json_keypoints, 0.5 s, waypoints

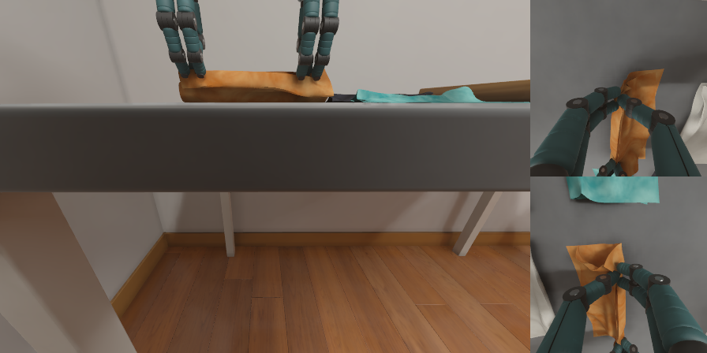R 482 -64 49, -2 0 -100, -100 -6 2, 0, tips 0 -7 145, 12 5 148, -12 4 147. L 474 105 51, -1 0 -100, 100 5 -1, 0, tips 0 7 145, 12 -5 147, -12 -6 147. Base. Head 0 23. Camera 176 0 2, 92 0 -39, 0 -100 0
{"right": {"points": [484.3, -64.0, 168.8, 491.7, -63.7, 48.6, 471.8, -64.9, 49.1], "thumb": [0.0, -7.1, 145.3], "index": [11.5, 5.5, 147.6], "middle": [-11.5, 4.4, 147.0]}, "left": {"points": [474.9, 105.5, 170.7, 483.9, 105.7, 50.6, 463.9, 104.6, 50.8], "thumb": [0.0, 6.8, 144.6], "index": [11.5, -5.0, 146.8], "middle": [-11.5, -6.3, 147.0]}, "base": [0.0, 0.0, 0.000], "head": [0.002, 0.400]}

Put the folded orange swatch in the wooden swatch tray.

{"right": {"points": [504.6, -63.9, 223.3, 519.7, -63.5, 103.8, 499.8, -64.5, 102.9], "thumb": [0.0, 14.1, 133.6], "index": [11.5, -13.1, 138.2], "middle": [-11.5, -13.0, 138.0]}, "left": {"points": [495.3, 107.3, 226.7, 511.7, 107.2, 107.4, 491.8, 106.2, 106.3], "thumb": [0.0, -12.8, 133.2], "index": [11.5, 12.4, 138.0], "middle": [-11.5, 12.0, 138.0]}, "base": [0.0, -0.2, 0.000]}
